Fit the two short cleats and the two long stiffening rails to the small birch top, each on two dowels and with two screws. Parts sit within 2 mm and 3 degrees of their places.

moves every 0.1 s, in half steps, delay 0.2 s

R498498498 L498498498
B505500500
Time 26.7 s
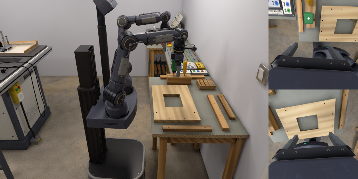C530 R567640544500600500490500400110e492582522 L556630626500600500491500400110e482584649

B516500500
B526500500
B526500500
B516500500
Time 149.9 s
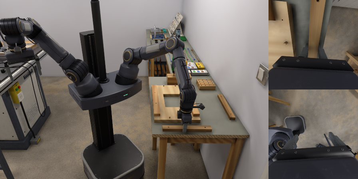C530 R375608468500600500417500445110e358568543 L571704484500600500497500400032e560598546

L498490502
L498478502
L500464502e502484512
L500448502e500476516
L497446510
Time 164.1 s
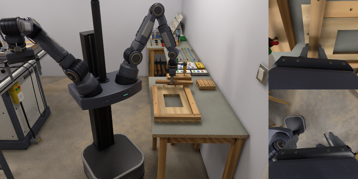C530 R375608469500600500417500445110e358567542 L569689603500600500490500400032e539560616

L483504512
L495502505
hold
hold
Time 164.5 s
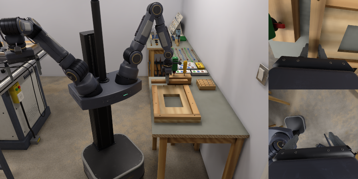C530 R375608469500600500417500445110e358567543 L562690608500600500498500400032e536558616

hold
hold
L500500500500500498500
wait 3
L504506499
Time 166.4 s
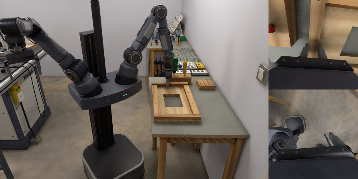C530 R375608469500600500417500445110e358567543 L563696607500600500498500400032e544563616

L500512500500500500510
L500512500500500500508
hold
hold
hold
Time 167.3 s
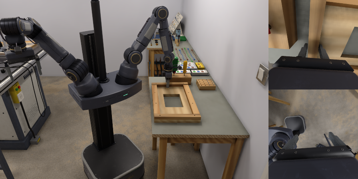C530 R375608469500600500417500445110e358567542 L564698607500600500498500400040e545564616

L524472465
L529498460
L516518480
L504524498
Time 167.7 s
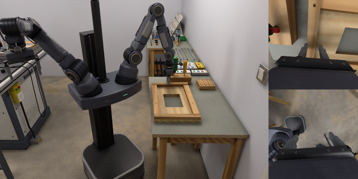C530 R374608469500600500416500445110e358567543 L566691604501600500498500400040e539560615

L500524500e525520509
L500532500e527524509
L500536500e529524504
L498534500
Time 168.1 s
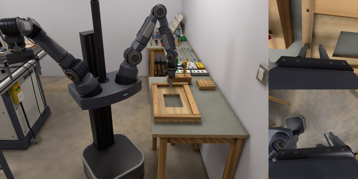C530 R374608469500600500417500445110e358567543 L568693601500600501498501400040e543562615

hold
hold
hold
L498522500
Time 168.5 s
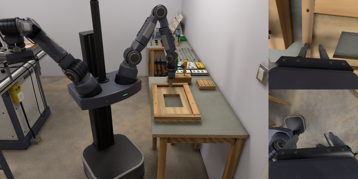C530 R374608468500600500417500445110e358567543 L568694601501600503498503400040e544563614

L498508500
L498488500
L494470501
L471470498
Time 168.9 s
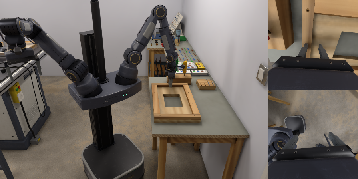C530 R375608469500600500417500445110e358568543 L568694601500600502498502400040e543563614

L445482493
L428496491
L426502491
L439502494
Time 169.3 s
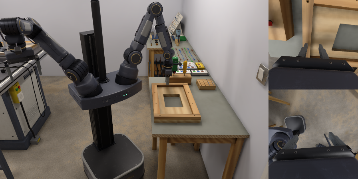C530 R375607469500600500417500445110e358567542 L562689600500600500498500400040e536558614

L459502495
L480502499
L492502499
hold
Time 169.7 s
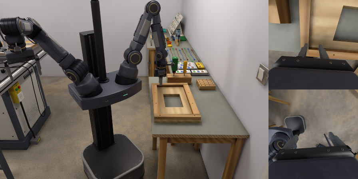C530 R375608469500600500417500445110e358567542 L549689599500600500498500400040e532555612

hold
B499501500
B493506500
B482515501
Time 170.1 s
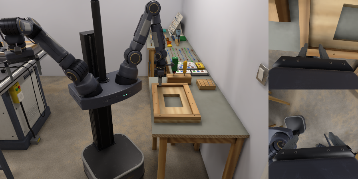C530 R375608469500600500417500445110e358567542 L548689599500600500498500400040e532555611

B470525501
B462531501
B461532500
B464529500
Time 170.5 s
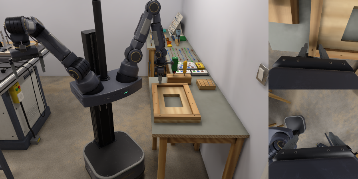C530 R376608480500600500417500445110e359567552 L549689610500600500498500400040e533555621

B473522500
B487510501
hold
hold
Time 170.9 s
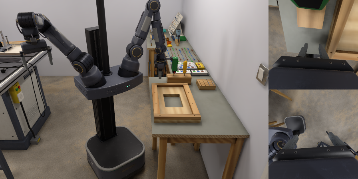C530 R378607499500600500417500445110e361567571 L551690629500600500498500400040e535555640

hold
L501500504
hold
hold
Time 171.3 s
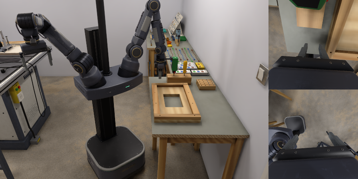C530 R378608497500600500417500445110e361567571 L551689628500600500498500400040e535555641

hold
L500480500500500500522
L500458502
L498434502
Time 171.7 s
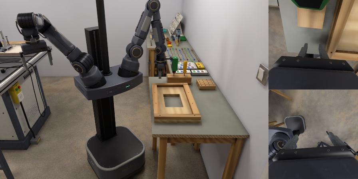C530 R378608498500600500417500445110e361567572 L551689628500600500498500400040e535555641

L500414502
L500404498500502500500
L500398498
L500394500
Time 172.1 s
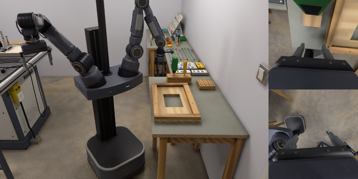C530 R378608498500600500417500445110e361567572 L551673629501600500498500400062e515548635

L502396502
L519406504
L541418507500500502500
L570446511
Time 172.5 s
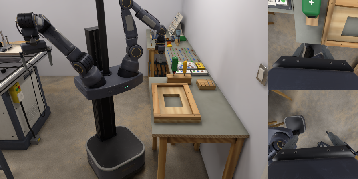C530 R378608498500600500417500445110e361567572 L551654628501600500497500400062e489547630

L593476514500502502500
L599498513
L588506513
L564514510
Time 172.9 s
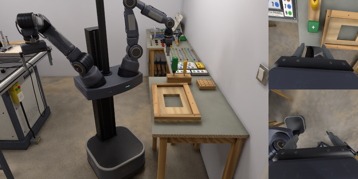C530 R378608498500600500417500445110e361567571 L567641630500600500496500400062e495547632

L541518507
L519512504
hold
hold
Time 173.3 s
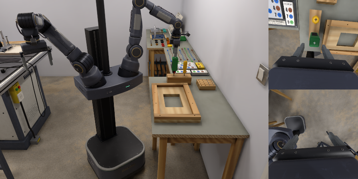C530 R378608498500600500417500445110e361567571 L579644632500600500496500400062e510548636

hold
hold
L501518496500498500500
L503540490500496500500
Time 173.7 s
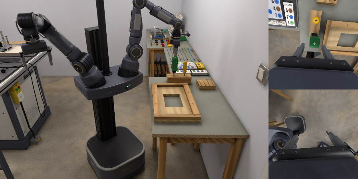C530 R378608498500600500417500445110e361567571 L579644632500600500496500400062e511548636

L503564492500496500500
L502578498
L502578502500498500500
L500568502
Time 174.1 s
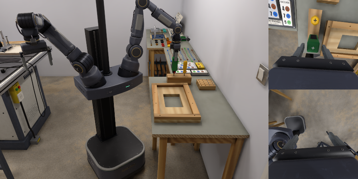C530 R378608498500600500417500445110e361567571 L579654630500600500498500400062e516549637

L500552500
L500534500
L500516500
L498504500
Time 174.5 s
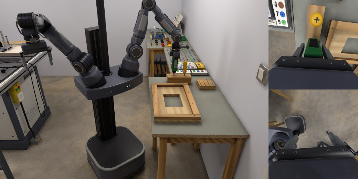C530 R378608498500600500417500445110e361567571 L580668630500600500499500400062e527552639

hold
hold
L502500500500500500460
L502500500500500500460
L500500500500500500460
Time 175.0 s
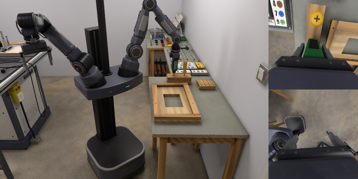C530 R378608498500600500417500445110e361567571 L579669630500600500499500400062e528552639

hold
L500498502500500500460
L500498500498500500460
L500496500498500498490
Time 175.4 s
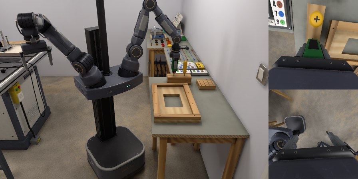C530 R378608498500600500417500445110e361567571 L580669630500600500499500400048e528552639

L500482500500500498490
L500466500500500500490
L500448500
L500432500
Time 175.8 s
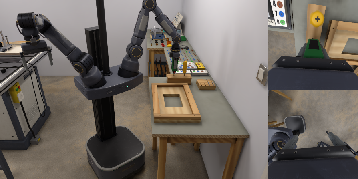C530 R378608498500600500417500445110e361567571 L579668631500600500499500400042e527552639

L500420500
L503418496
L520446469
L541480440
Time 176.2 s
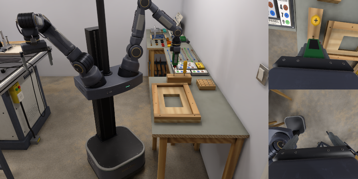C530 R378608498500600500417500445110e361567571 L580655630500600500499500400042e518549637

L556504422
L560510418
L564512419
L569512428e589538503
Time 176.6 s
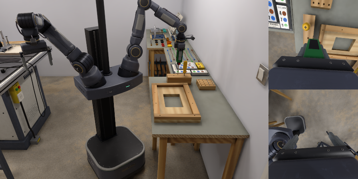C530 R378608498500600500417500445110e361567572 L587648620500600500499500400042e523550638

L582510461
L590508496
L594508522
L596506538
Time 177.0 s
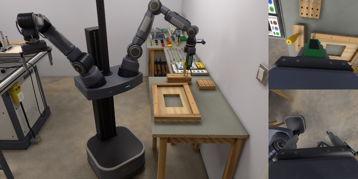C530 R378608498500600500417500445110e361567571 L603651605499600500499500400042e541558639

L592506544
L592506544
L591504545e559560504
L592504544
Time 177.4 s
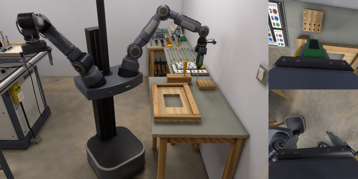C530 R378608498500600500417500445110e361567571 L621653611499600500499500400042e555568639

L586504539
L577502534
L558500527
L539498519
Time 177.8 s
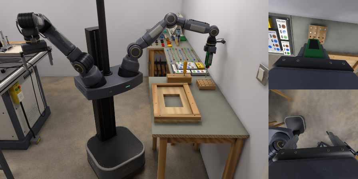C530 R378607498500600500417500445110e361567571 L643655621499600499499499400042e569583638

L519496510
hold
hold
hold
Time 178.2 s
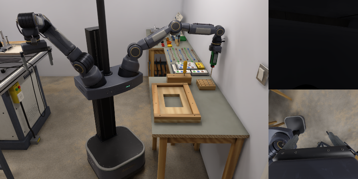C530 R378607498500600500417500445110e361567571 L653656625499600500499500400042e575593635

hold
hold
L496494501
L496492501
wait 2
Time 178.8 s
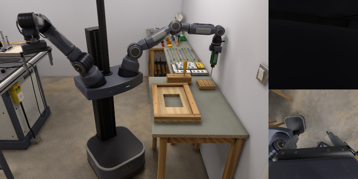C530 R378608498500600500417500445110e361567571 L653656625500600500499500400042e575593635

hold
L498496496
L497498492
L497508492
L498516498
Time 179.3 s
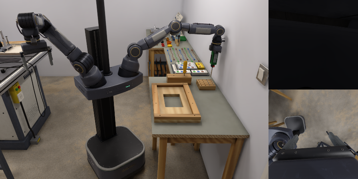C530 R378608498500600500417500445110e361567571 L653655625500600500499500400042e575593635

L496516501
L496512501
L498508500
L498508500
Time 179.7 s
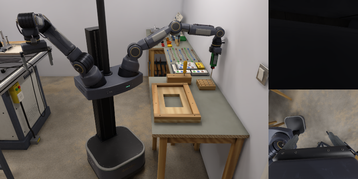C530 R378608498500600500417500445110e361567571 L653659624500600500499500400042e576593635

hold
hold
L498494500
L498484500
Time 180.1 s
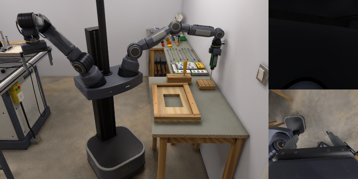C530 R378608498500600500417500445110e361567572 L652660624500600500499500400042e576594635

L498466502
L498454500
L498448500
L494448499
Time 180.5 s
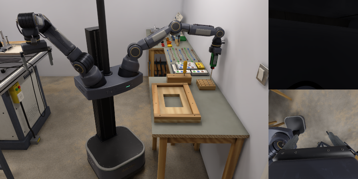C530 R378608498500600500417500445110e361567572 L653658624500600500499500400042e575593635

L469458492
L437472484
L408482476e430410533
L393490471
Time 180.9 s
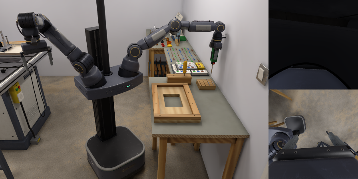C530 R378607498500600500417500445110e361567571 L652649623500600500499500400042e573588635

L387494470
L387496468
L389496468
L389496468
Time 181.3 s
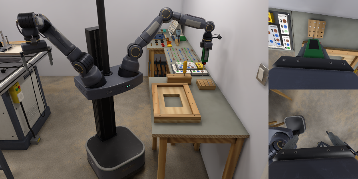C530 R378608498500600500417500445110e361567572 L629646617501600500499500400042e556569640

L395496471
L402498472
L427496479
L448496485
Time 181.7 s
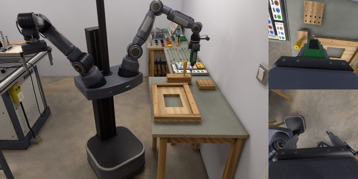C530 R378608498500600500417500445110e361567572 L606646610500600500499500400042e540557639

L475498493
L494498499
hold
hold
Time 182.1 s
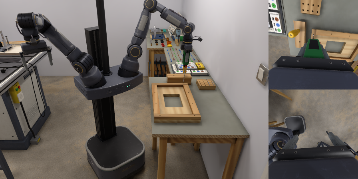C530 R378608498500600500417500445110e361567571 L594646606500600500499500400042e532554639

hold
hold
hold
L500498502
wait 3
L498508498
L496518497
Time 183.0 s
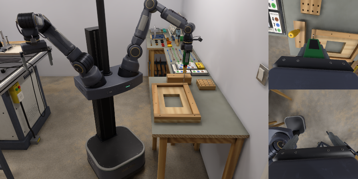C530 R378608498500600500417500445110e361567571 L594646606500600500499500400042e532554639

L496522497
L498518498
L498520500
L498522502
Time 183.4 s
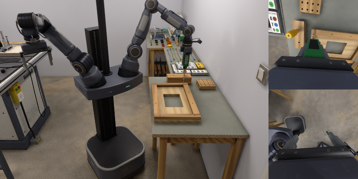C530 R378608498500600500417500445110e361567571 L594650606500600500499500400042e533554639

L498526502
L500526500
L500524500
L498522500
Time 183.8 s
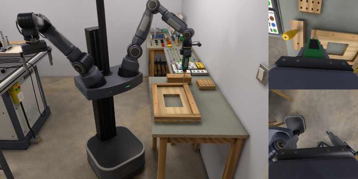C530 R378608498500600500417500445110e361567571 L594656606500600500499500400042e536556639

L498526502
hold
L501526504
hold
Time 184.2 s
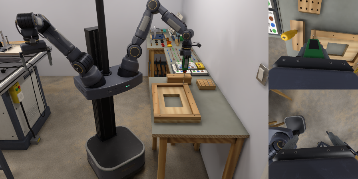C530 R377608498500600500417500445110e361567572 L594656606501600500499500400042e537556639

L500526502
L500526502
L500528502
hold
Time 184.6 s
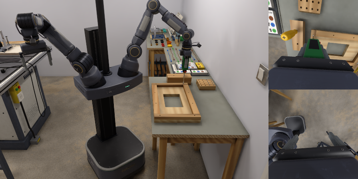C530 R377608498500600500417500445110e361567572 L594657606500600500500500400042e538556639

hold
hold
L500526502
L500526502
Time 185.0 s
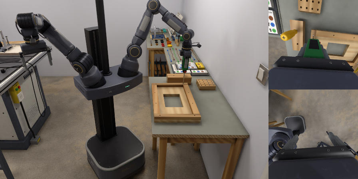C530 R378608498500600500417500445110e361567572 L594657606500600500500500400042e538556639

L500526502
L500526502
hold
hold
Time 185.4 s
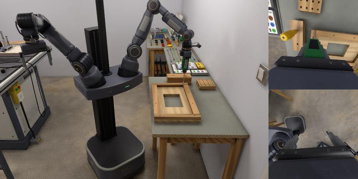C530 R377608498500600500417500445110e361567572 L594657606500600500500500400042e538556639

hold
hold
L500524502
L500524502
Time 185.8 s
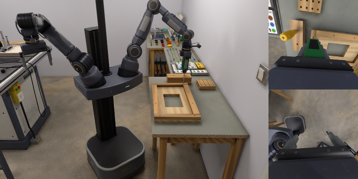C530 R378608498500600500417500445110e361567571 L594658606500600500500500400042e538556639

L500524502
L500524502
L500524502
L500524502
